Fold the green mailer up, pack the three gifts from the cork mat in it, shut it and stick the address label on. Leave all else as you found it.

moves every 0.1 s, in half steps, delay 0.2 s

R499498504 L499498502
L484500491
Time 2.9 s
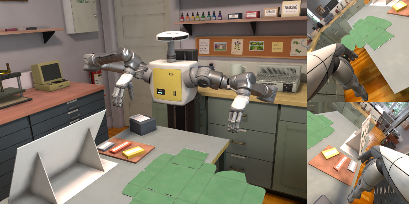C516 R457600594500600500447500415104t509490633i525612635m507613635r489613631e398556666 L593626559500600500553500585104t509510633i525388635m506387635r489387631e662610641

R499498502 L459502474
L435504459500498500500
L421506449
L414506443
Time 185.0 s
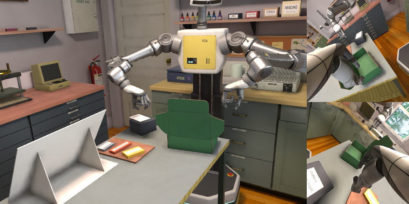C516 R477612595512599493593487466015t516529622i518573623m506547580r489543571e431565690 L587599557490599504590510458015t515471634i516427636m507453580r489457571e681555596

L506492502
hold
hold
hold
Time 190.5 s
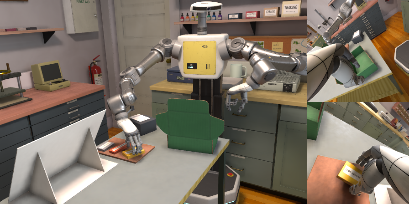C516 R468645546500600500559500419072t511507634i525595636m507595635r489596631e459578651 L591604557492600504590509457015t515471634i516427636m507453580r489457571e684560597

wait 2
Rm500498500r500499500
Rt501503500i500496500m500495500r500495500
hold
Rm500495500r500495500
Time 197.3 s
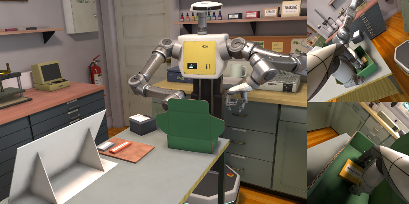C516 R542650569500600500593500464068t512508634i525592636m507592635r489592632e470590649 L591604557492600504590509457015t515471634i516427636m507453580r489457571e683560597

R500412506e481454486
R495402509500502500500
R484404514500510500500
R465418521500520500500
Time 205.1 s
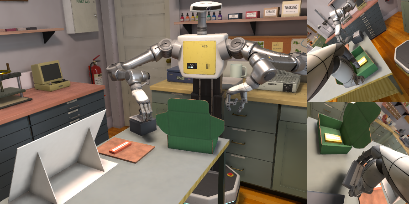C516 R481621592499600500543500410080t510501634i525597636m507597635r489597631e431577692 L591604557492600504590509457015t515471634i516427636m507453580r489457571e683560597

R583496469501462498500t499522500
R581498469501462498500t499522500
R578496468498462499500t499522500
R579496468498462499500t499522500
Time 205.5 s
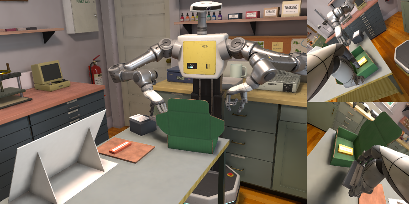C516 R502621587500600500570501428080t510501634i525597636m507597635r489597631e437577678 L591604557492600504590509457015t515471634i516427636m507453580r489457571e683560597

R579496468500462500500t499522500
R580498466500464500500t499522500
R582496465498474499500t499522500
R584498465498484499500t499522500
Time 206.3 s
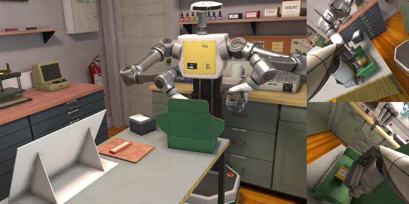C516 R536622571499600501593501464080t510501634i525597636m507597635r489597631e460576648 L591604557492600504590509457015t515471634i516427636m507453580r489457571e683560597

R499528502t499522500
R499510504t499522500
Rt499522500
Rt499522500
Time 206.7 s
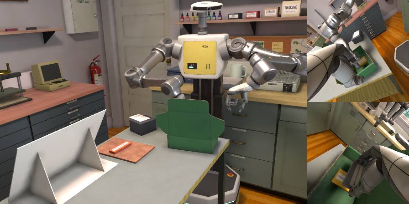C516 R542629569499600501593501464080t510501634i525597636m507597635r489597631e465579646 L591604557492600504590509457015t515471634i516427636m507453580r489457571e683560597

R499500502t499522500
R499526504t499522500
R499552504t499522500
R499560504t499522500
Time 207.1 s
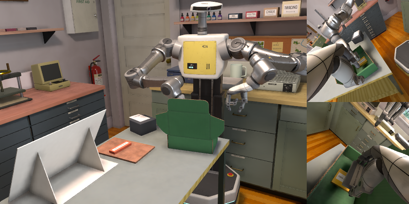C516 R542630569499600500593501464080t510501634i525597636m507597635r489597631e466579646 L591604557492600504590509457015t515471634i516427636m507453580r489457571e683560597

R497552503t499522500
R499540504t499522500
R499528504t499517501i499491501m500495500r500497500
R499514502t500506500i500497500m500498500r500499500
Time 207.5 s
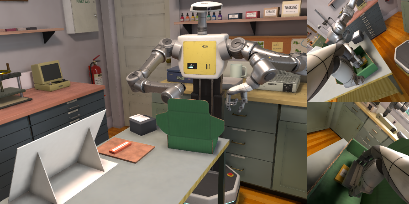C516 R542642569500600500593501464080t510501634i525597636m507597635r489597631e468585647 L591604557492600504590509457015t515471634i516427636m507453580r489457571e683560597

Rt500499500i500501500m500501500r500501500
hold
Ri500501500m500501500r500501500
Rt500500501i500501500m500501500r500502500
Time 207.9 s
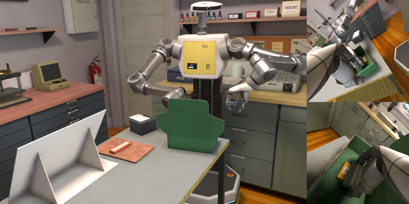C516 R542646569500600500593500464082t510499634i525597636m507598635r489598631e469587648 L591604557492600504590509457015t515471634i516427636m507453580r489457571e683560597

Rt500498500i500503500m500503500r500504500
Rt500497500i500503500m500503500
Rt500498500m500503500
Ri500504500m500504500r500503500
R499494504m500504500r500504500
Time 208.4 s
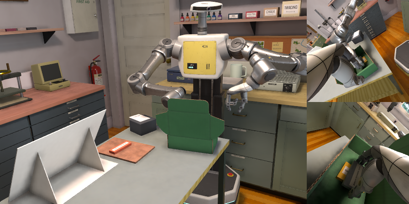C516 R542646569500600500593500464088t510497634i525601636m507601635r489602631e469587648 L591604557492600504590509457015t515471634i516427636m507453580r489457571e683560597

R499468504t500501499
R498438506i499501499
R497414510
R492406512i500501500e475450493
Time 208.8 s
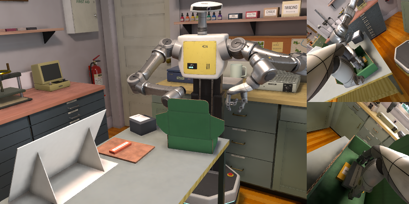C516 R542645569499600500593501464093t510496634i526605636m507605635r489605631e468586648 L591604557492600504590509457015t515471634i516427636m507453580r489457571e683560597

R465416521500504500500
R440434531501506498500
R416462539501506498500
R405484542502506499500t500503500i500499500m499498500r500498500
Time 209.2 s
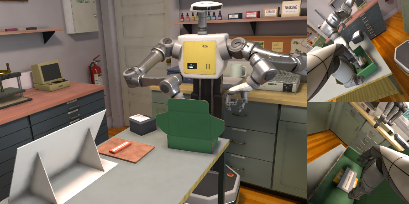C516 R539625571499600499593500463093t510497633i525606635m507605635r489606631e461577648 L591604557491600504590509457015t515471634i516427636m507453580r489457571e683560597

R403498544502508501500t501506500i500495500m499494500r500495500
R403500544502508501500t501509500i500492500m500491500r500492500
R403500544502508501500t502510500i500490500m500490500r500490500
R403500544502506501500t502511500i500490499m500489500r499489500
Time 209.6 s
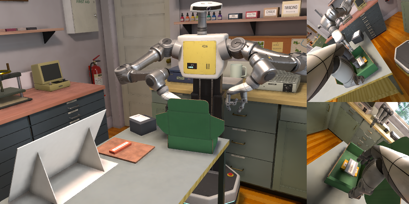C516 R520620579500600499591500458088t510499634i525604636m506603635r489604631e448575660 L591604557492600504590509457015t515471634i516427636m507453580r489457571e683560597

R403500544500506500500t501506500i500489500m500490500r499489500
R403500542500508500500t501505500i500495500m500495500r500495500
R402502533500508500500t501504500i500495500m500496500r500496500e466480557
R402504516502508501500t500506500m500499500
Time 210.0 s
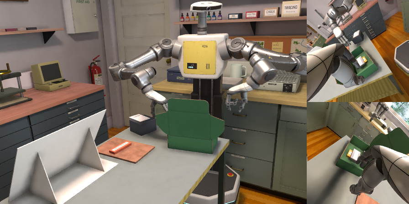C516 R500620588500600500589500454063t512511634i525591635m506590635r488591631e436573676 L591604557491600504590509457015t515471634i516427636m507453580r489457571e684560597

R407508483502508501500t500500501i500499500
R418512452502508501500t500501500i500498500m500499500
R432516429500506500500i500499500
R439520421499506502500t500501500
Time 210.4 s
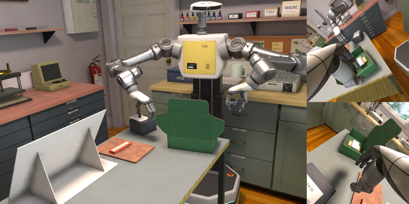C516 R479622591500600500586500448055t513516634i525586635m506587635r488587631e431569685 L591604558492600504590509457015t515471634i516427636m507453580r489457571e683560597

R440522423499508502500i500501500
R438524431499508502500
R439526442498506501500
R445528451499506504500
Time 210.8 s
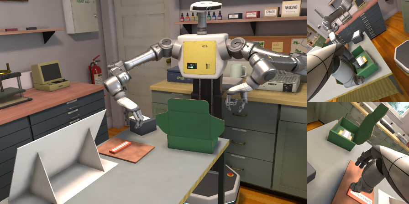C516 R467625577501600501584500445054t513516634i525586635m506586635r488587631e437571674 L591604557492600504590509457015t515471634i516427636m507453580r489457571e683560597

R452524462499504504500
R462518471
R480510484
R495502496
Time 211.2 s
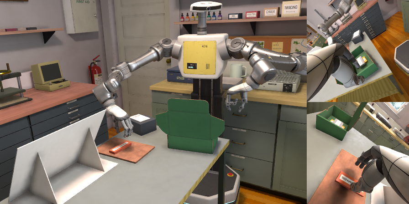C516 R453632564501600501581500441054t513516634i525586635m506586635r488587631e445571662 L591604557492600504590509457015t515471634i516427636m507453580r489457571e684560597

hold
hold
R499522504
R499546502
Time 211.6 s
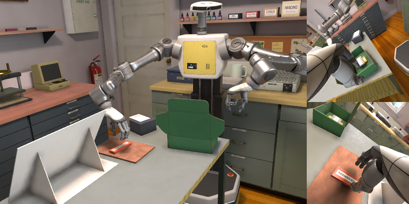C516 R450633562500600500581500441054t513516634i525586635m506586635r488587631e448571658 L591604557492600504590509457015t515471634i516427636m507453580r489457571e684560597

R501554502
R501548502
R501540504
R499532504
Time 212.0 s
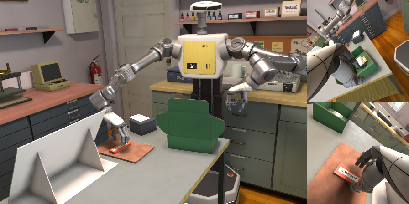C516 R450641561500600500581500441054t513516634i525586635m506586635r488587631e451574656 L591604557492600504590509457015t515471634i516427636m507453580r489457571e684560597

R501516504
hold
R501498504
Rt500502500i500498500m500498500r500498500
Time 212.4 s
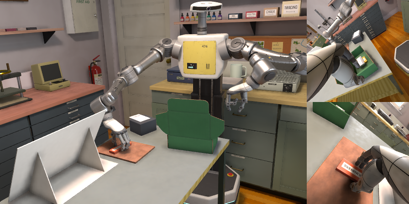C516 R450649561500600500581500441054t513516634i525586635m506586635r488587631e455577654 L591604557492600504590509457015t515471634i516427636m507453580r489457571e684560597

Rt501505500i500495500m500495500r500495500
Rr500495500
Rt501504500i500495500m500495500r500495500
Rt501504500i500495500m500495500r500495500
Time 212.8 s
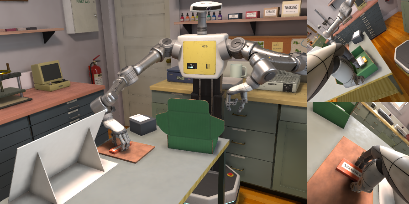C516 R450649561500600500581500441051t513517634i525585635m506584635r488585631e455577653 L591604557492600504590509457015t515471634i516427636m507453580r489457571e684560597

Rt501504500m500495500r500495500
Rt501504500i500496500m500495500r500495500
Rt501504500i500496500m500495500r500495500
Rt500499500i500496500m500501500r500495500
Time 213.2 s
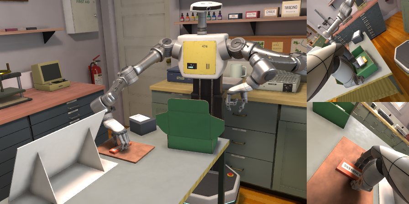C516 R450649561500600500581500441039t514522634i525578635m506578635r489578631e455577653 L591604557492600504590509457015t515471634i516427636m507453580r489457571e684560597

Rt500502500i499500500m500499500
Rt501509498i499498499m500498499r500499500
Rt501516497i499495499m500496499r500498499
R501492504t501516497i500493499m500496499r500496499
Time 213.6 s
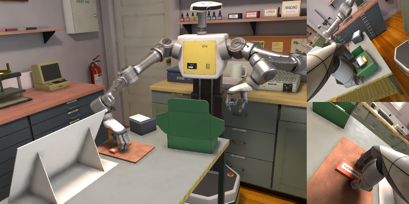C516 R450649561500600500581500441038t514522634i525576635m506576635r488574632e455577653 L591604557492600504590509457015t515471634i516427636m507453580r489457571e684560597

R501466504t501514497i500492498m500495498r500496499e489482501
R502438507500502500500t501514497e472472513
R509416513500508500500t501514497i499492498
R523410523498516499500t501515497i499493499m500496499
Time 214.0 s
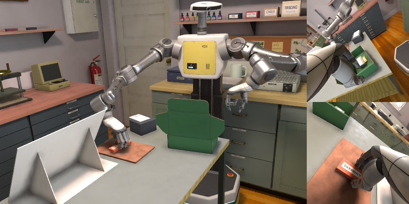C516 R450645561499600500581501441035t514524634i525575635m506575635r488574632e453576654 L591604557492600504590509457015t515471634i516427636m507453580r489457571e684560597

R545426540499524498500t501515497
R565452558501528498500t501514497
R574470568501528498500t501514497
R577476575501528498500t501514497
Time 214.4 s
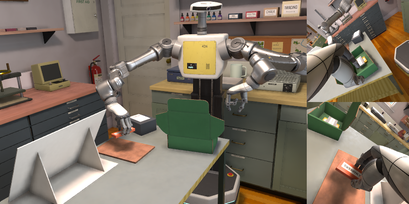C516 R455630565499600500574501433035t514524634i525575635m507575635r488574632e441571667 L591604557492600504590509457015t515471634i516427636m507453580r489457571e684560597

R574480579499528498500t500514497
R571482580499528498500t500514497
R575482573501528498500t500514497
R583482560501528498500t500514497
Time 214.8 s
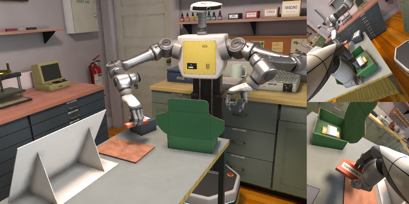C516 R472624582499600500556500417035t514524634i525575635m507575635r488574632e431571685 L591604557492600504590509457015t515471634i516427636m507453580r489457571e684560597

R593488530501526498500t500514497
R598494498502526499500t500514497
R601496474502528499500t500514497e548544426
R598498463501528498500t500514497e559540415
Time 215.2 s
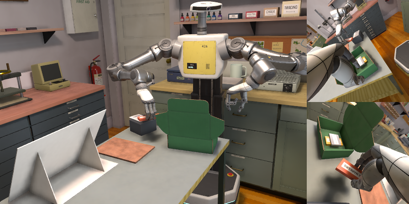C516 R490621592499600499538500408035t514524634i525575635m507575635r488574632e431576690 L591604558492600504590509457015t515471634i516427636m507453580r489457571e683560597

R597498458500528500500t500514497
R597498458500528500500t500514497
R596498460498528499500t500514497
R594498460498526499500t500514497
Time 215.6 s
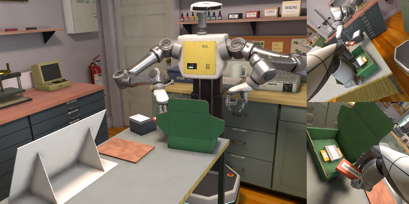C516 R511621583500600501518501402035t514524634i525575635m507575635r488574632e443586673 L591604557492600504590509457015t515471634i516427636m507453580r489457571e683560596

R592498459499520502500t500514497
R590500461499514502500t500514497
R580510466t500514497e573504448
R565522475498502499500t500514497e558506464
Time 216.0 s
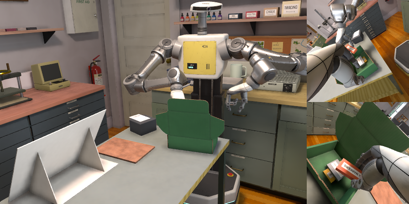C516 R531621574500600501500501400035t514524634i525575635m507575635r488574632e462591656 L591604557492600504590509457015t515471634i516427636m507453580r489457571e683560597

R537536485t500514497e537514487
R513542497t500514497e518520503
R499528502t499514497
R497510503t499514497
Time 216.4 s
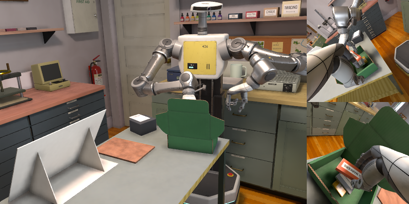C516 R543627569499600501498501400035t514524634i525575635m507575635r488574632e474593648 L591604557492600504590509457015t515471634i516427636m507453580r489457571e683560596

Rt499514497
Rt499514497
R499502504t499514497
R499522504t499514497
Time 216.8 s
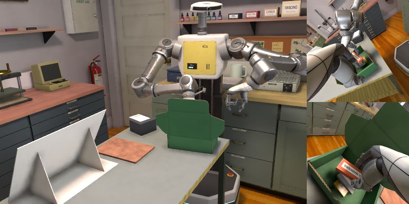C516 R543629569500600500498500400035t514524634i525575635m507575635r488574632e475595649 L591604557492600504590509457015t515471634i516427636m507453580r489457571e683560596

R499542502t499514497
R498546501t499514497
R499540502t499514497
R499532504t499514497
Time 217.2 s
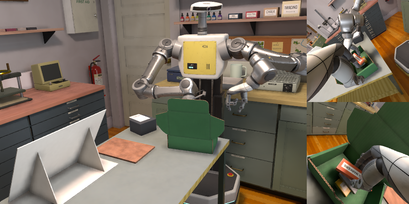C516 R543634569500600500498500400035t514524634i525575635m507575635r488574632e475597651 L591604557492600504590509457015t515471634i516427636m507453580r489457571e683560597

R499522504t499511498i500495499m500497499r500497499
R499512504t500504500i500498500m500499500r500499500
Rt500499500i500501500m500501500r500501500
hold
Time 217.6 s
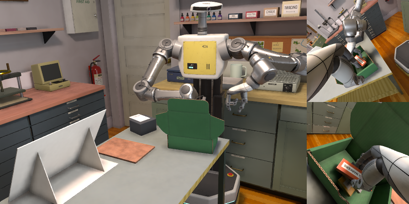C516 R543642569500600500498500400035t514524634i525575635m507575635r488574631e476601653 L591604557492600504590509457015t515471634i516427636m507453580r489457571e683560597

Ri500501500m500501500r500501500
Rt500500499i500501500m500501500r500501500
Rt500498500i500503500m500503500r500503500
Rt499495500i500506500m500506500r500507500
Rr500507500
Rt500498500m500504500
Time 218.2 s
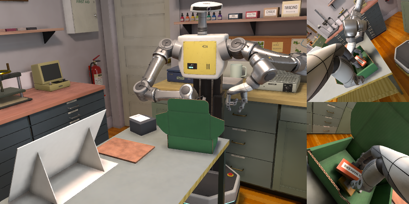C516 R543642569500600500498500400041t514521634i525578635m507578635r488577632e477601653 L591604557492600504590509457015t515471634i516427636m507453580r489457571e683560596

hold
Rt500501500
R499494502
R499474502
R499452502e494474484
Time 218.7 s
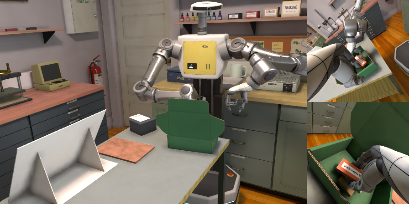C516 R543642569500600500498500400049t513518634i525583636m507583635r488583632e477601653 L591604557492600504590509457015t515471634i516427636m507453580r489457571e683560596

R499438504e491466479
R499430502
R499436504
R499446502
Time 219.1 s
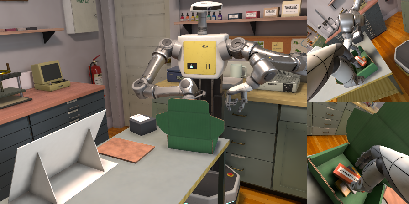C516 R543632569500600500498500400049t513518634i525583636m507583635r488583632e475597651 L591604557492600504590509457015t515471634i516427636m507453580r489457571e683560597

R499468504
R499486502
hold
hold
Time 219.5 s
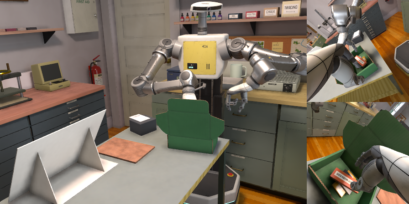C516 R543623569500600500498500400049t513518634i525583636m507583635r488583632e474592648 L591604557492600504590509457015t515471634i516427636m507453580r489457571e683560596

R499498504
R499488504e501488498 L499488504e495494496
R497472503e501470498 L499472504e495478496
R499456504e501456498 L499456504e495462496
R499446504e503452497 L499446504e495456496
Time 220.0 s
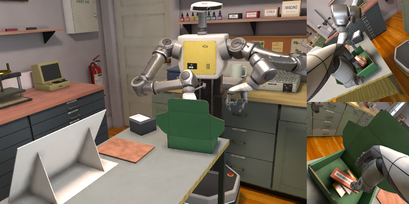C516 R543622569500600500498500400049t513518634i525583636m507583635r488583632e474591647 L591603557492600504590509457015t515471634i516427636m507453580r489457571e683559597

R499446502e503452497 L499444504e495456496
R499448502e503452497 L499446502e495456496
R499456502e502456499 L499456502e495458496
R499468502e502462501 L499468502e495466496
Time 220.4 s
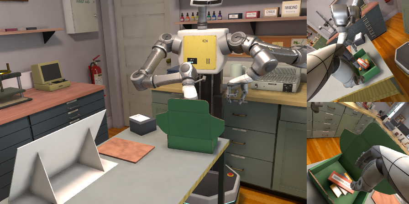C516 R543612569500600500498500400049t513518634i525583636m507583635r488583632e474582647 L591593557492600504590509457015t515471634i516427636m507453580r489457571e683550596

R499486504e501480502 Le495484496
hold
hold
hold
